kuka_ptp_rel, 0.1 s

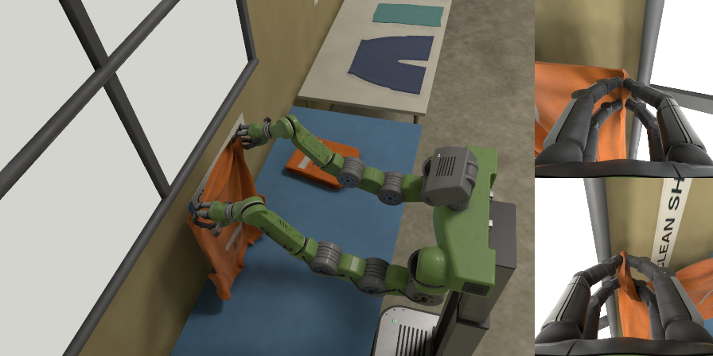R joints 1 72 25 41 156 85 -25, 871 -205 1452, 91 1 -42, -42 0 -91, 0, tips 19 -7 147, 18 9 148, -18 8 148, -18 -7 148. L joints -1 74 19 45 153 87 -25, 871 186 1454, 91 0 -42, 42 0 91, 0, tips 17 6 147, 18 -10 147, -18 -8 147, -18 8 148. Torso joints 772. Base. Camera 189 927 2710, 30 -58 -76, -94 -31 -13

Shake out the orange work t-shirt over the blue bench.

R: PTP_REL {A1 0.00, A2 -3.54, A3 2.35, A4 2.58, A5 -1.10, A6 2.26, A7 -1.14}
L: PTP_REL {A1 0.02, A2 -3.45, A3 2.36, A4 2.75, A5 -1.29, A6 2.96, A7 -1.43}
